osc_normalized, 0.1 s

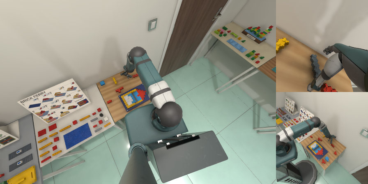R 678 104 51, -1 6 -100, 100 6 0, 96, tips 15 -20 119, 21 114 120, 4 114 121. Base. Camera -2 157 994, 40 -11 -91, -27 -96 0

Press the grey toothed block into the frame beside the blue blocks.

[-0.001, -0.002, -0.001, -0.073, -0.013, 0.098, -1.00, 0.000, 0.000, 0.000, 0.000, 0.000, 0.000, 0.000, 0.000, 0.000, 0.000, 0.000, 0.000]
